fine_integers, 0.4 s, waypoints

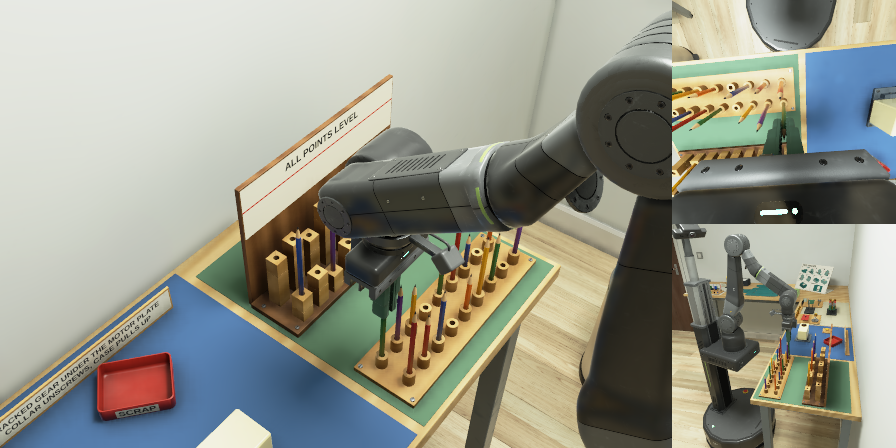R 440 16 129, 0 1 -100, -23 97 1, 6. Base. Camera -34 456 890, 57 -44 -69, -61 -79 -1
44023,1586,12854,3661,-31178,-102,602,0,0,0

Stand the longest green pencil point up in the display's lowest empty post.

44062,1612,15175,3663,-31184,-117,0,-8,-4,0
